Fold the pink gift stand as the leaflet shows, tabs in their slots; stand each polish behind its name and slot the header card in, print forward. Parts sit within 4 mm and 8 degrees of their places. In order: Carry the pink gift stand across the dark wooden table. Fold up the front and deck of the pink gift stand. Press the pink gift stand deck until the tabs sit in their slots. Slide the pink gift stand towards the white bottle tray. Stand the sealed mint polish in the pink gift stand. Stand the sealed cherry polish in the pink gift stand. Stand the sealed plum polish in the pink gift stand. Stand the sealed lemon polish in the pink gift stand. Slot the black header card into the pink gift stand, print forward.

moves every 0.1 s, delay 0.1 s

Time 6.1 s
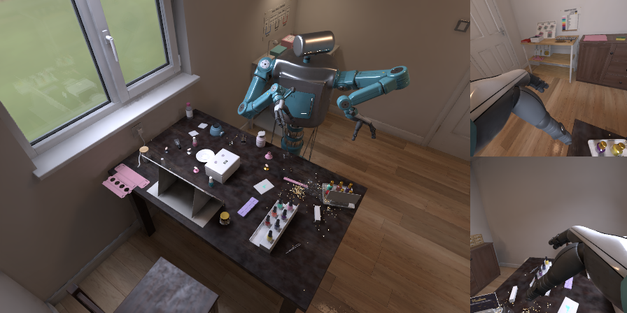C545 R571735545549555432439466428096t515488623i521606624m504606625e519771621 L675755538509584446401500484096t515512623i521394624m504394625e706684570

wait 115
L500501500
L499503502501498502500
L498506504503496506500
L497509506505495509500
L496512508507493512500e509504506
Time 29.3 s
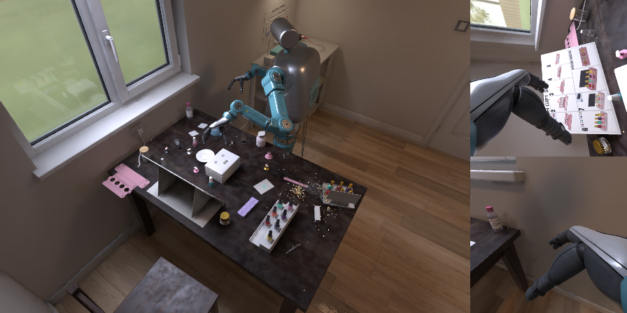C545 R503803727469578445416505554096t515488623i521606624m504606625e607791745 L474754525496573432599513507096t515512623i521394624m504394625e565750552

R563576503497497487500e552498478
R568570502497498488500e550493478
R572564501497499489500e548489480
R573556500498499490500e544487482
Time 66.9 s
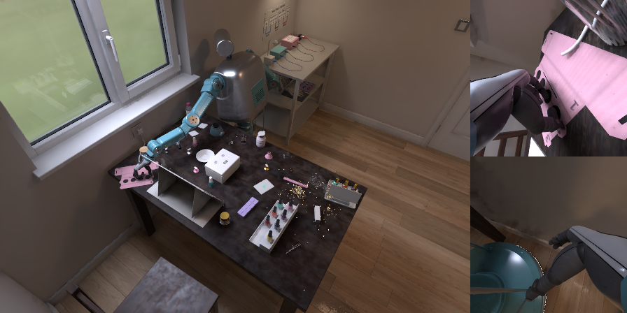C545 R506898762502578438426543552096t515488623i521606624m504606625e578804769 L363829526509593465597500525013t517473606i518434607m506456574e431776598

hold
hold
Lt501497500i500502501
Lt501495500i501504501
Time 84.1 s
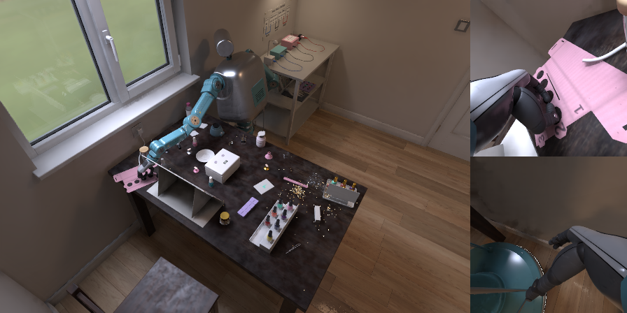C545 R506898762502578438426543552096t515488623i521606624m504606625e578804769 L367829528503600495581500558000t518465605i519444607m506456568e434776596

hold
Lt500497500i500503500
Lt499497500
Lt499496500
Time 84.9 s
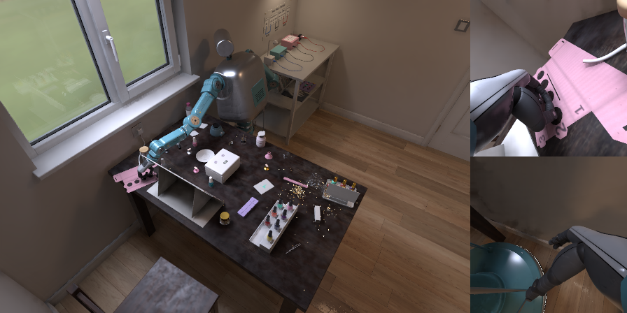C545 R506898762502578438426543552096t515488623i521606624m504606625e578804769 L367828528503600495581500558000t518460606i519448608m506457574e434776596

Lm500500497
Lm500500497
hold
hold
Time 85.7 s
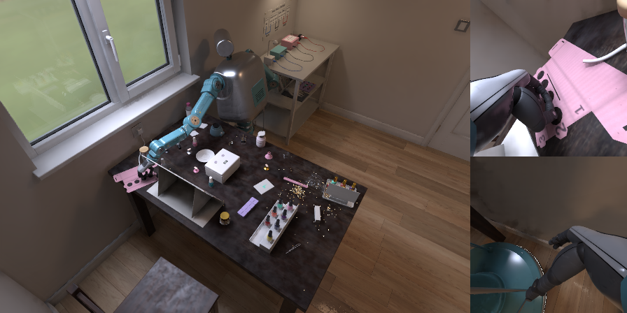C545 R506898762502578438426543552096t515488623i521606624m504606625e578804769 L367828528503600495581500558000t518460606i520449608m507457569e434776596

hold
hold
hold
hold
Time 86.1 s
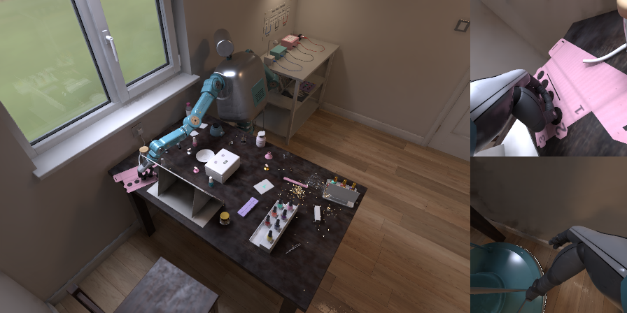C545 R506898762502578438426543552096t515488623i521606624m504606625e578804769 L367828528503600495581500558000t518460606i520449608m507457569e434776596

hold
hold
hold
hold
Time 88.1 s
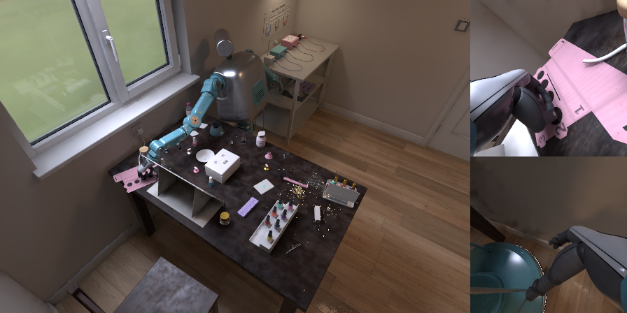C545 R506898762502578438426543552096t515488623i521606624m504606625e578804769 L367828528503600495581500558000t517461606i520449607m507457569e434776596

hold
hold
hold
hold
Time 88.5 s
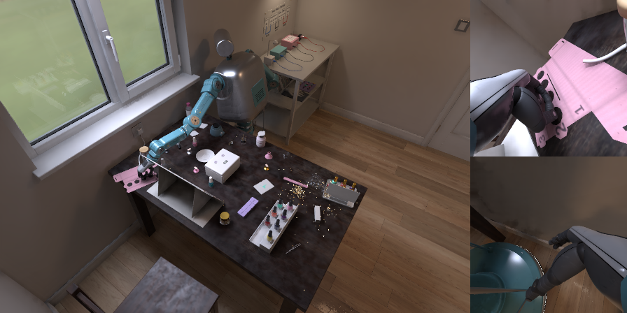C545 R506898762502578438426543552096t515488623i521606624m504606625e578804769 L367828528503600495581500558000t517461606i520449607m507457569e434776596

Li500502499
hold
hold
hold
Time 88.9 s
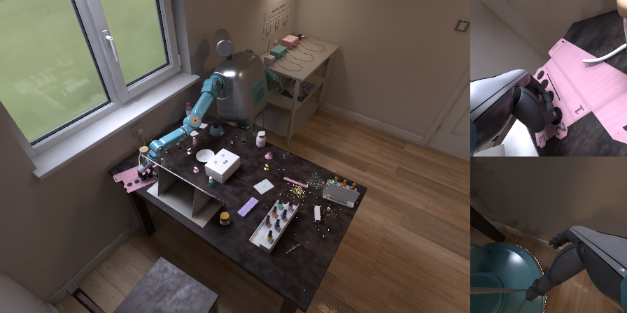C545 R506898762502578438426543552096t515488623i521606624m504606625e578804769 L367828528503600495581500558000t517461606i519449607m507457568e434776596

hold
hold
hold
hold
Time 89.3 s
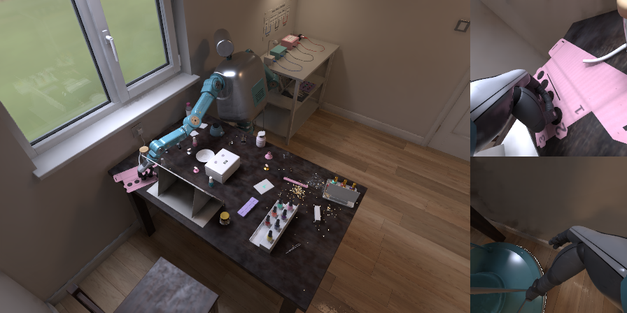C545 R506898762502578438426543552096t515488623i521606624m504606625e578804769 L367828528503600495581500558000t517461606i519449607m507457568e434776596

hold
hold
hold
hold
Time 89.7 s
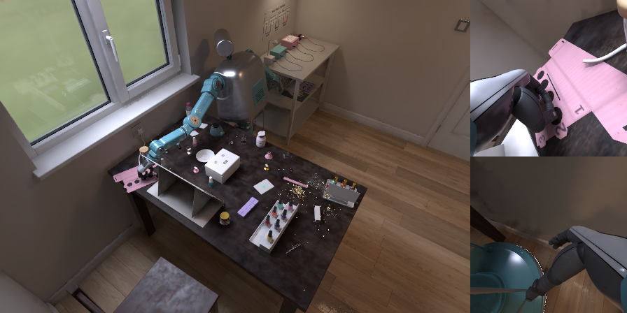C545 R506898762502578438426543552096t515488623i521606624m504606625e578804769 L367828528503600495581500558000t517461606i519449607m507457568e434776596

hold
hold
hold
hold
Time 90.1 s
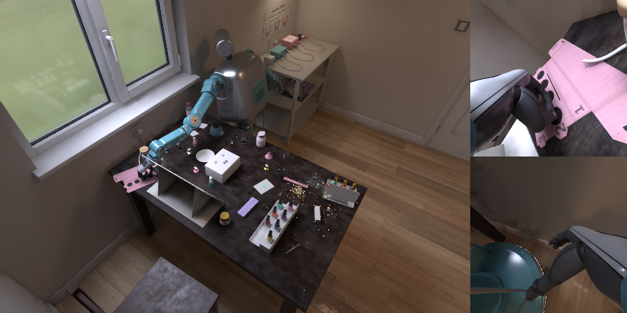C545 R506898762502578438426543552096t515488623i521606624m504606625e578804769 L367828528503600495581500558000t517461606i519449607m507457568e434776596

hold
hold
hold
hold
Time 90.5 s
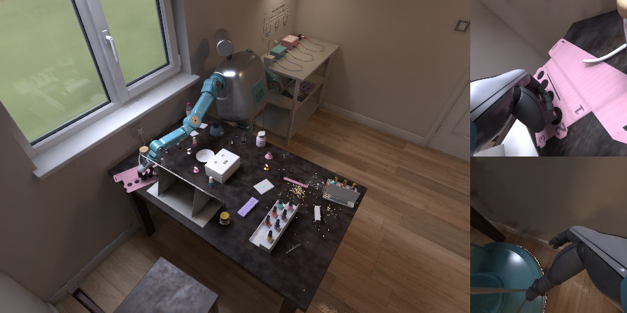C545 R506898762502578438426543552096t515488623i521606624m504606625e578804769 L367828528503600495581500558000t517461606i519449607m507457568e434776596

hold
hold
hold
hold
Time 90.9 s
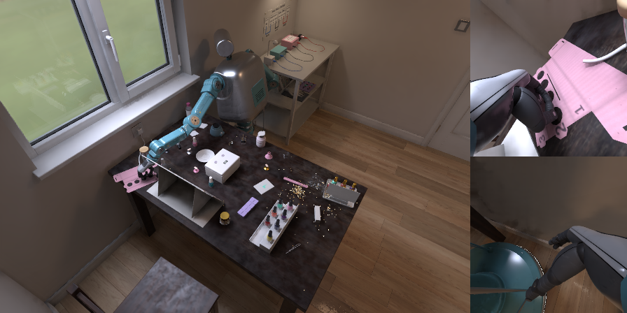C545 R506898762502578438426543552096t515488623i521606624m504606625e578804769 L367828528503600495581500558000t517461606i519449607m507457568e434776596

hold
hold
hold
hold
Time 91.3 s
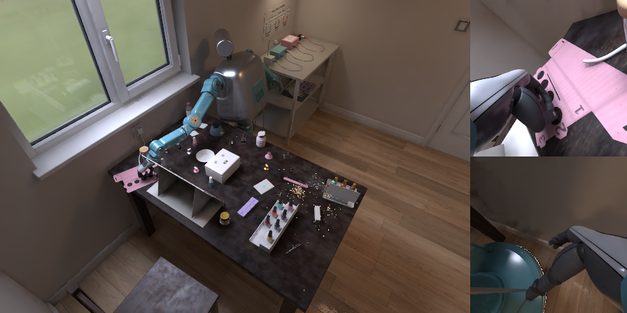C545 R506898762502578438426543552096t515488623i521606624m504606625e578804769 L367828528503600495581500558000t517461606i519449607m507457568e434776596

hold
hold
hold
hold
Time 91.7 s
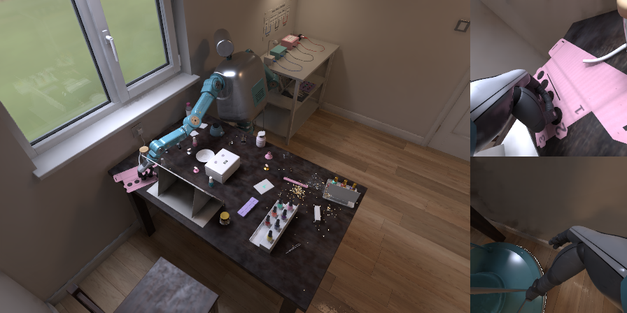C545 R506898762502578438426543552096t515488623i521606624m504606625e578804769 L367828528503600495581500558000t517461606i519449607m507457568e434776596

hold
hold
hold
hold
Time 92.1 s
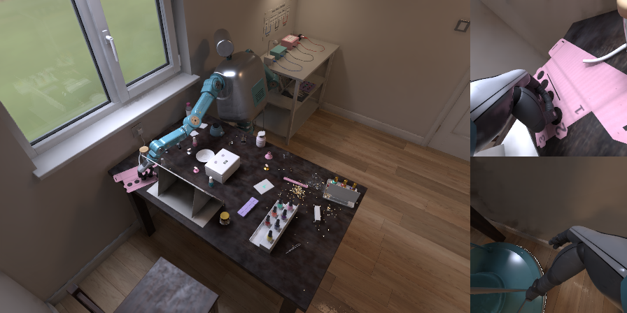C545 R506898762502578438426543552096t515488623i521606624m504606625e578804769 L367828528503600495581500558000t517461606i519449607m507457568e434776596

hold
hold
hold
hold
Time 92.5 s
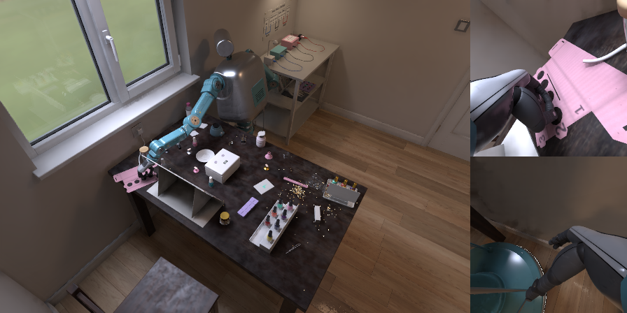C545 R506898762502578438426543552096t515488623i521606624m504606625e578804769 L367828528503600495581500558000t517461606i519449607m507457568e434776596

hold
L498494503
L496488507500499500500t500502500i500497500m500500501
L497490515501497501500t500510502i499487501m500500502
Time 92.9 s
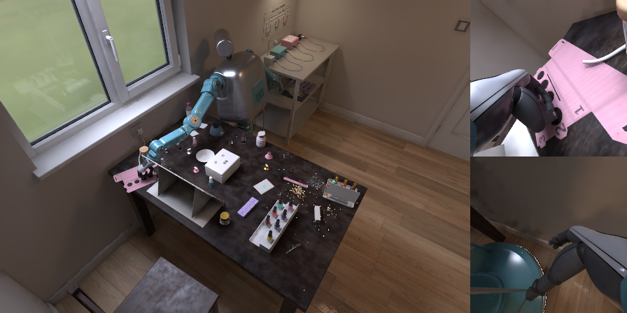C545 R506898762502578438426543552096t515488623i521606624m504606625e578804769 L367827528503600495581500558000t517461606i519449607m507457568e434776596

L500495522501496501500t499516502i498482501m500500505
L502499525501496501500t499515501i497482500m500500505
L502499525501496502500t499510501
L502499525502495502500t500505499
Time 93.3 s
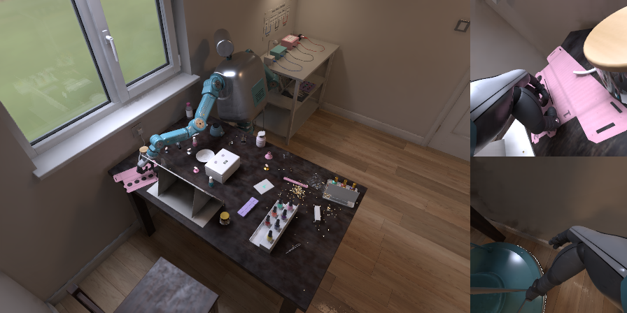C545 R506898762502578438426543552096t515488623i521606624m504606625e578804769 L367824537502600496578501562015t517474607i517432608m507457573e442783596

L502499525502495502500t500502499
L503500525502497502500
L506500524501498501500
L509501520
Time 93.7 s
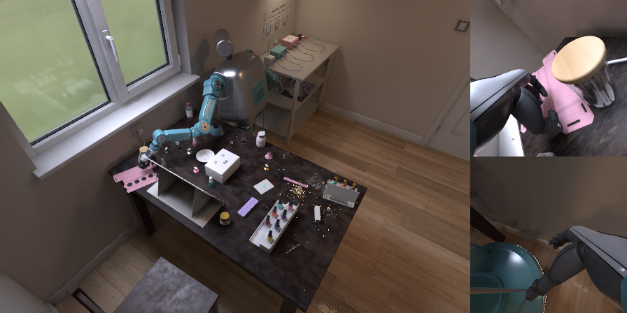C545 R506898762502578438426543552096t515488623i521606624m504606625e578804769 L368824548499600498574502567022t517479606i517427608m507457574e449790599

L511503517501499500500
L509509510
L506514504
L503513501
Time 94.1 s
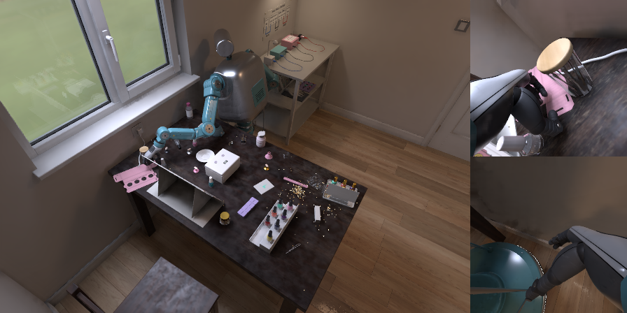C545 R506898762502578438426543552096t515488623i521606624m504606625e578804769 L372826555498600498573502568022t517479606i517427608m507457574e455795601

L500509500500501500500
L495504497500502500500
L492502494500502500500
L489501492500503500500
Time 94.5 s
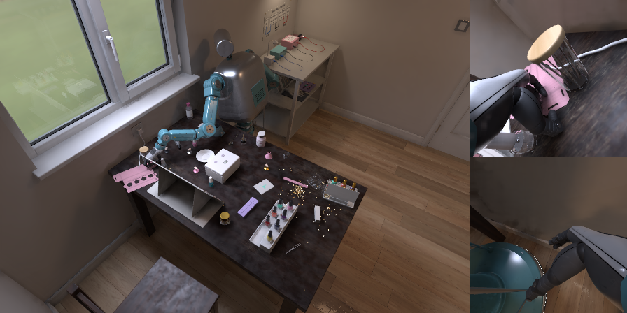C545 R506898762502578438426543552096t515488623i521606624m504606625e578804769 L372829554499600498574502567021t517479606i517428607m507457574e455796602

L489501492500504500500i500499501
L489501490500504500500
L490501488500504500500
L491501486500504500500
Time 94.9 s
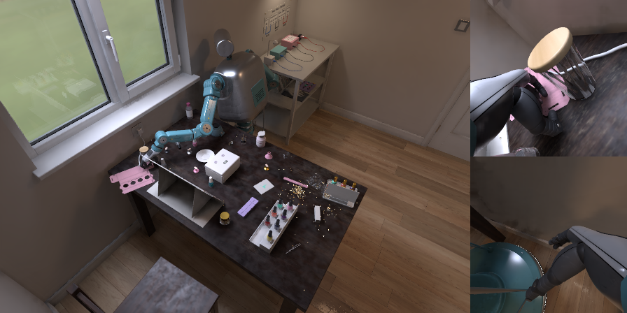C545 R506898762502578438426543552096t515488623i521606624m504606625e578804769 L367830551498600499577502564021t517479606i517429607m507457574e450793600

L491501486500505500500i499498502
L491501485500505500500
L491501485500505500500i499497502
L490502486500505500500
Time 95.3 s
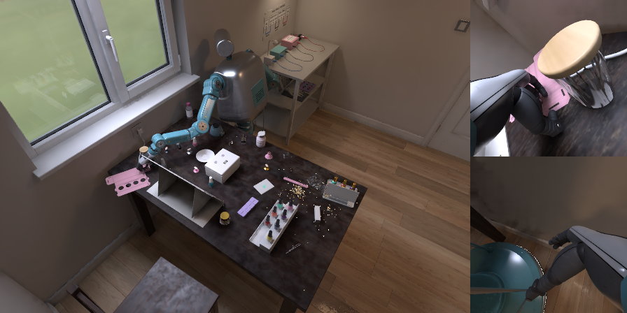C545 R506898762502578438426543552096t515488623i521606624m504606625e578804769 L363829545498600499582502558021t517479606i517429607m507457574e444788599

L491502487500504500500
L495502491
Li499497501
Li499496501
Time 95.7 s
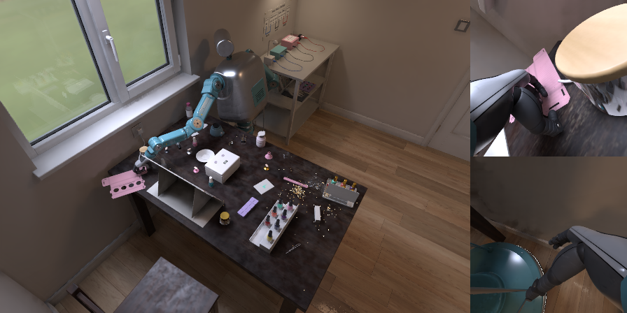C545 R506898762502578438426543552096t515488623i521606624m504606625e578804769 L360829540498600499585502553021t517479606i517428608m507457574e437782598

L500502500500500499500
hold
hold
hold
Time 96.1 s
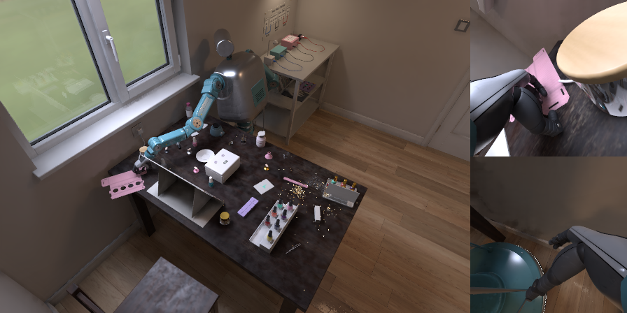C545 R506898762502578438426543552096t515488623i521606624m504606625e578804769 L360829540498600499585502553022t517479606i516427607m507457574e436782598

hold
Li500499501
hold
hold
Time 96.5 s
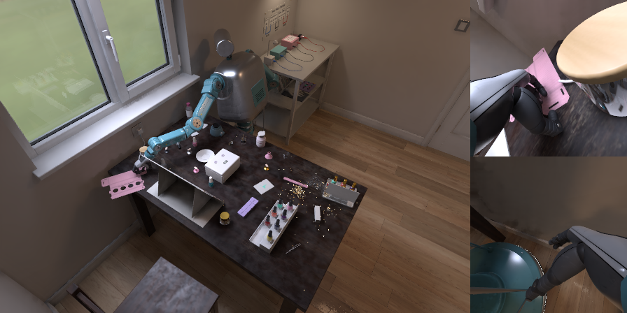C545 R506898762502578438426543552096t515488623i521606624m504606625e578804769 L360829540498600499585502553022t517479606i516427607m507457574e436782598

hold
hold
hold
hold
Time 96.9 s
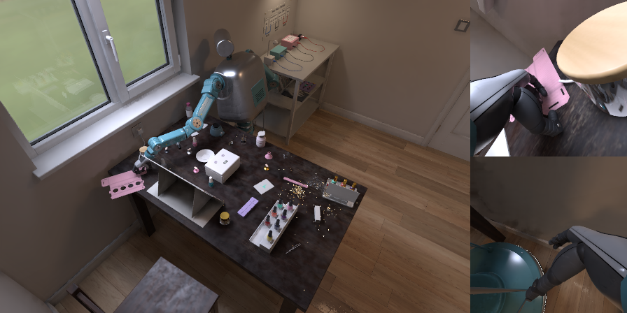C545 R506898762502578438426543552096t515488623i521606624m504606625e578804769 L360829540498600499585502553022t517479606i517427608m507457574e436782598

hold
Li499500501
hold
hold
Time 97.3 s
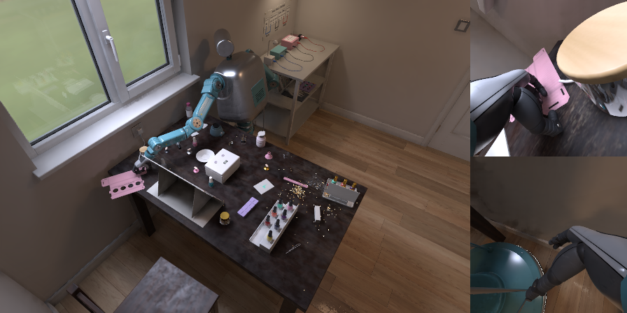C545 R506898762502578438426543552096t515488623i521606624m504606625e578804769 L360829540498600499585502553022t517479606i516427608m507457574e436782598

hold
hold
hold
hold
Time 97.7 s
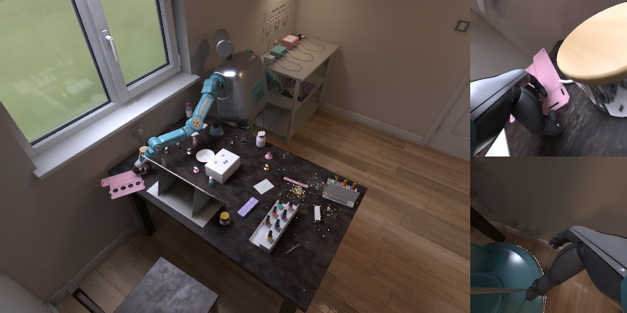C545 R506898762502578438426543552096t515488623i521606624m504606625e578804769 L359829540498600499585502553022t517479606i516427608m507457574e436782598

hold
hold
hold
Li500500501
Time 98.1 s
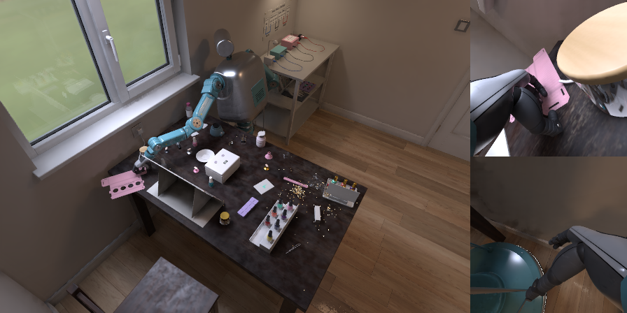C545 R506898762502578438426543552096t515488623i521606624m504606625e578804769 L359829540498600499585502553022t517479606i516427608m507457574e436782598

hold
hold
hold
hold
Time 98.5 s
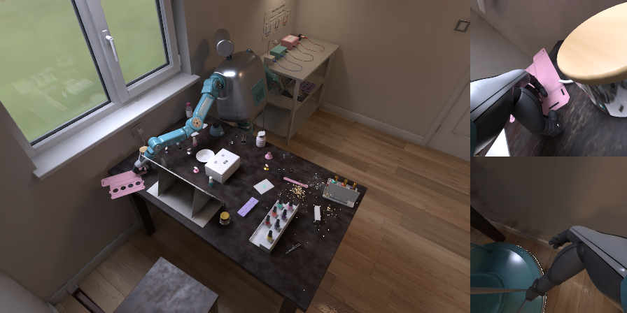C545 R506898762502578438426543552096t515488623i521606624m504606625e578804769 L359829540498600499585502553022t517479606i517427608m507457574e436782598

hold
hold
hold
hold
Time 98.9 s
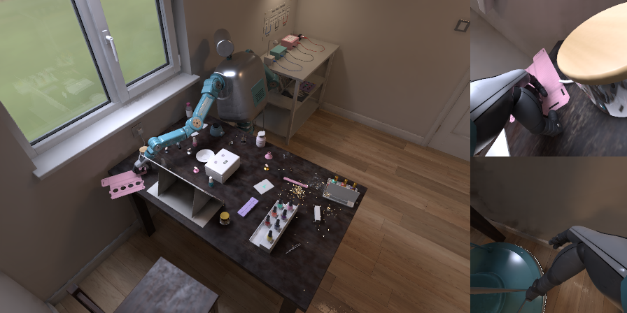C545 R506898762502578438426543552096t515488623i521606624m504606625e578804769 L359829540498600499585502553022t517479606i517427608m507457574e436782598

hold
hold
hold
hold
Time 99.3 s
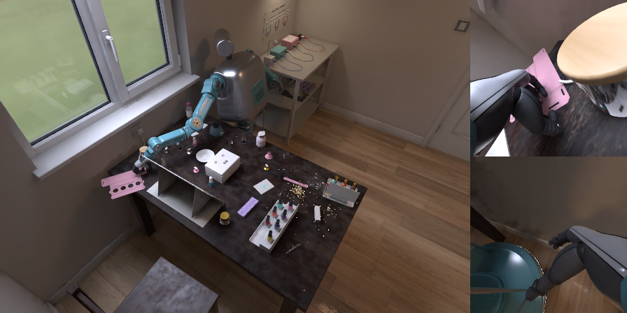C545 R506898762502578438426543552096t515488623i521606624m504606625e578804769 L359829540498600499585502553022t517479606i517427608m507457574e436782598

hold
hold
hold
hold
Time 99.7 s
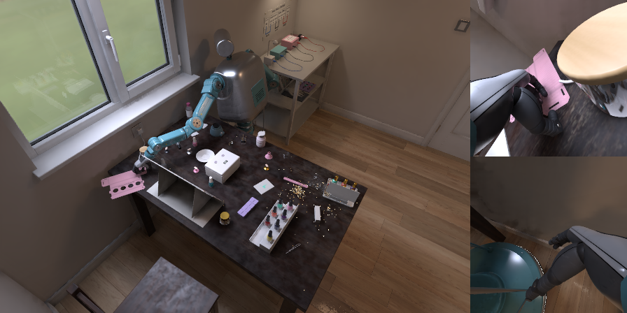C545 R506898762502578438426543552096t515488623i521606624m504606625e578804769 L359829540498600499585502553022t517479606i517427608m507457574e436782598

hold
Li500499500
Li500499500
Li500499500
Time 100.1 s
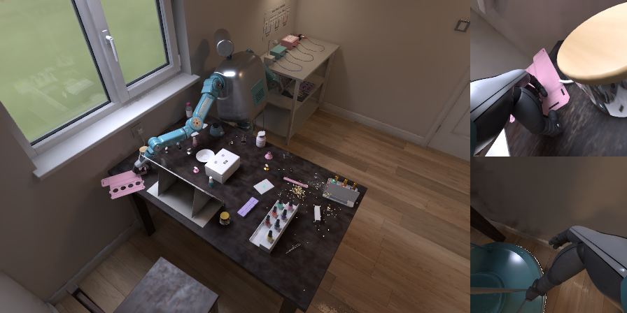C545 R506898762502578438426543552096t515488623i521606624m504606625e578804769 L359829540498600499585502553022t517479606i517427608m507457574e436782598

Li500500501
hold
hold
hold
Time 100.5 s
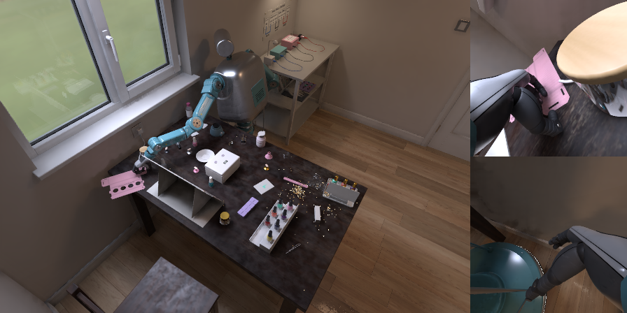C545 R506898762502578438426543552096t515488623i521606624m504606625e578804769 L359829540498600499585502553022t517479606i517427608m507457574e436782598

L499502497
L498502494499499499500
L497502493
L497502492499499499500i499499500
